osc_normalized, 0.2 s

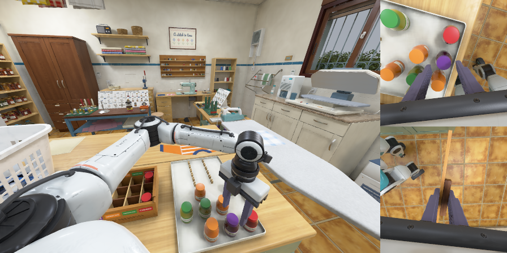R 339 -300 296, 0 -1 -100, 73 -69 0, 19. L 424 153 111, 0 0 -100, -18 -98 0, 58. Base. Head 46 25. Camera 134 66 543, 63 65 -42, 72 -70 0

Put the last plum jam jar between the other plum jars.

[0.000, 0.000, 0.000, 0.000, 0.000, 0.000, 1.00, 0.004, -0.001, -0.116, 0.000, 0.000, 0.000, 0.09, 0.000, 0.000, 0.000, 0.000, 0.000]
